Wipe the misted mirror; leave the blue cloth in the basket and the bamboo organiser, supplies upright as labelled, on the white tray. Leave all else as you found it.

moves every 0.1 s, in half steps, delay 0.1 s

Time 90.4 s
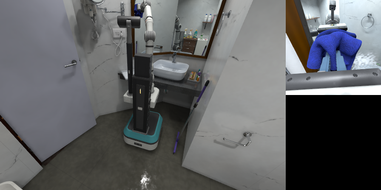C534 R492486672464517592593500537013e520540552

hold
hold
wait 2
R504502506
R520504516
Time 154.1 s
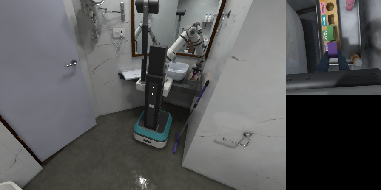C534 R676653605502593537589515456021e616529567

R498506501500500492500
R493506498501500489500
R493508498501500489500
R494508500501500491500
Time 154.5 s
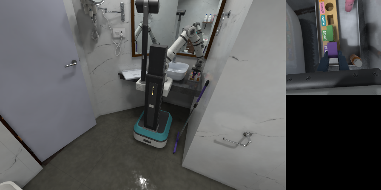C534 R676654605508593537589510456021e615528567

R496510499501500491500
R496508499501500491500
R494508500501500491500
R496508499501500489500
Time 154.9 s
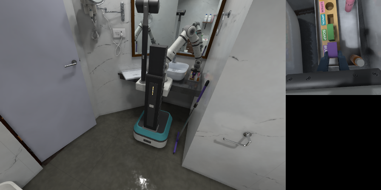C534 R674656605515591538590504456021e614527567

R495510497499500490500
R497510497
R498512499
R499512498
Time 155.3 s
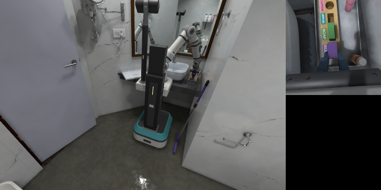C534 R674658605519591538590500456021e614528568

R500510500
R500500500
hold
hold
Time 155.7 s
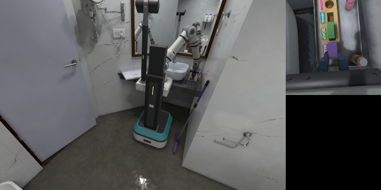C534 R674659605519591538590500456021e615528568

hold
hold
hold
R500500500500500500510
R500500500500500500509
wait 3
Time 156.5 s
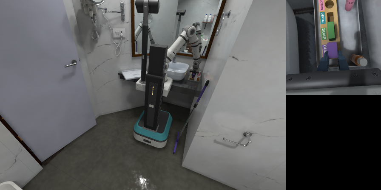C534 R674659605519591538590500456025e615528568

hold
R500498500
R500480500
R500458500500500500514
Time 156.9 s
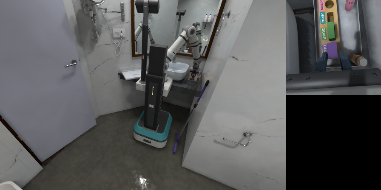C534 R674657605519591538590500456030e614527568

R502438499500504500500
R503432497499510502500
R506452494498522507500
R512482490499532509500
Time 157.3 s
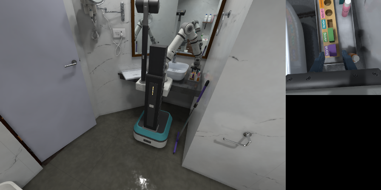C534 R674645604520591536586501449044e605521565

R514502491497536509500
R514504490496536507500
R513502488496538507500
R513504488497538509500
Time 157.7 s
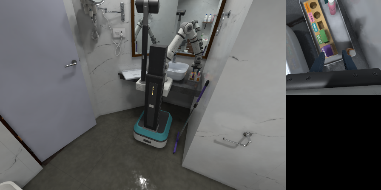C534 R677646602522593529572504431044e605522566

R512504490497538509500
R512504490497538509500
R511502488497538509500
R511504488497536509500
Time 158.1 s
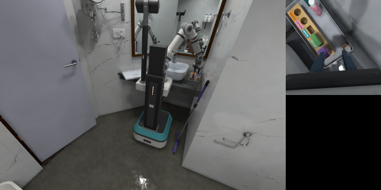C534 R680646599522596519547507412044e607523568

R511504488497536509500
R511504488497538509500
R511504488497538509500
R509504489497538509500
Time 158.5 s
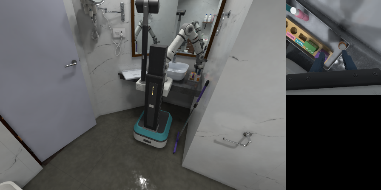C534 R682647597519597511521507402044e609524569

R509504489497538509500
R511502488497538509500
R509502489497536509500
R509504489497536509500
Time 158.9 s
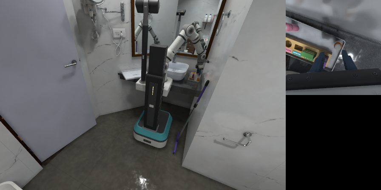C534 R684648594514599504493505400044e612527570

R509502489496538507500
R509504489496538507500
R510502491496532507500
R508502493498528507500
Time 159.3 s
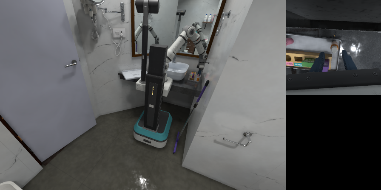C534 R686649592509600498467501405044e615529571

R505500496499518504500
hold
R500500500
hold
R500502500
R498514501
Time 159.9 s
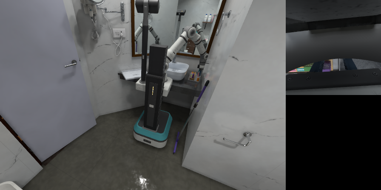C534 R687649592507600497460500408044e616530571

R498528499
R498542499
R500550500
R500550500
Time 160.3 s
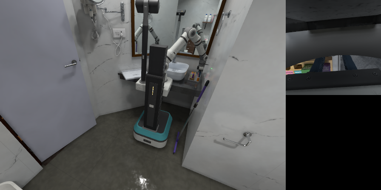C534 R687654592507600497460500408044e619532572

R500542500
R500526500
hold
hold
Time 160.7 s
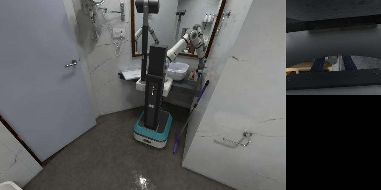C534 R687663592507600497460500408044e623537573

R500498500500500500476
hold
hold
hold
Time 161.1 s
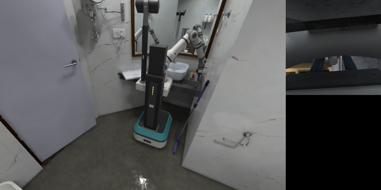C534 R687663592507600497460500408041e623537573

hold
hold
R500498500
R500482500500500500494
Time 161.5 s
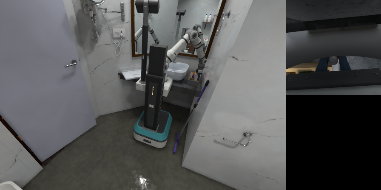C534 R687663592507600497460500408025e623537573

R500462500
R500442506
R503432518501500502500
R509448550501500504500
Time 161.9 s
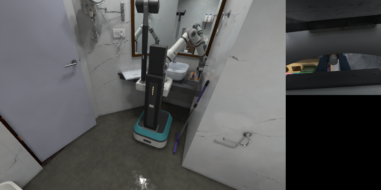C534 R687652593506600497460500408025e618532572

R514476581502500506500
R518498601502500506500
R520502605504500505500
R519500603504500505500
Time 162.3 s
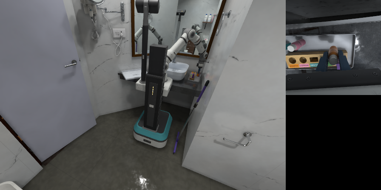C534 R690649612502600499460500408025e621537581

R519500603504500505500
R519502603504500505500
R518500601504500505500
R518502599504500505500
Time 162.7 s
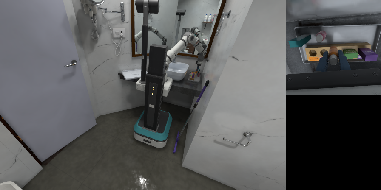C534 R693649632498600500460500408025e624544589

R516504593504500505500
R512514567
R506526534502500501500
R503522510
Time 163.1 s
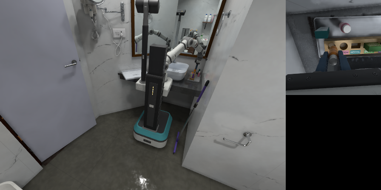C534 R696652649495600502460500408025e628558599

hold
R500500500
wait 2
R500502500
R499506498501500502500
